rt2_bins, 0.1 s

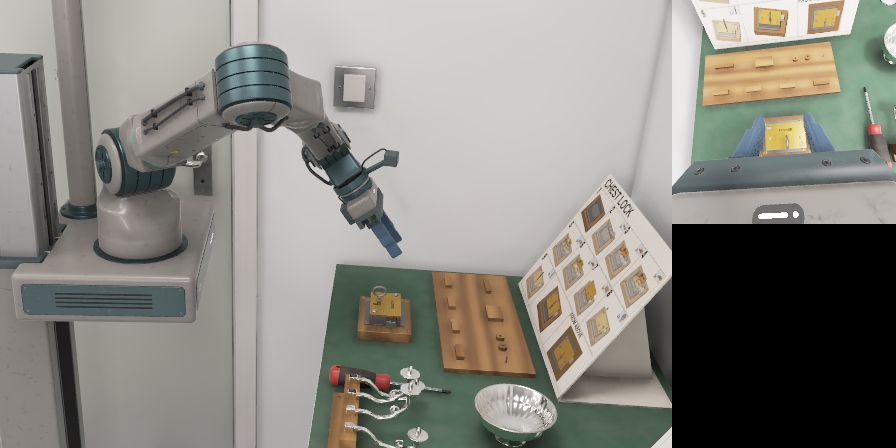R 518 19 172, 59 -7 -80, -11 -99 0, 50. Base. Camera 328 -1328 779, 6 92 -39, 100 -4 4

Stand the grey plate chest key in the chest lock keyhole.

1 128 128 128 128 128 128 138 128 128 128
